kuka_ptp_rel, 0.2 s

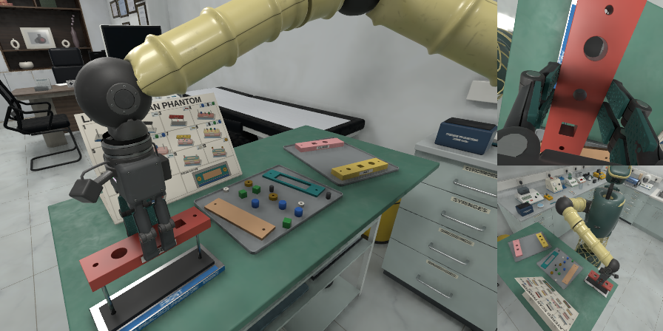R joints 118 4 62 87 -59 -69 -5, 726 193 140, 1 0 -100, 97 -26 1, 56. Torso joints 627. Camera 404 385 431, 48 -75 -44, -85 -53 -2

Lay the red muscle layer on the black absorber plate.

PTP_REL {A1 -1.06, A2 -0.10, A3 -0.07, A4 0.08, A5 -1.03, A6 0.48, A7 0.50}
GRIP(43.7)
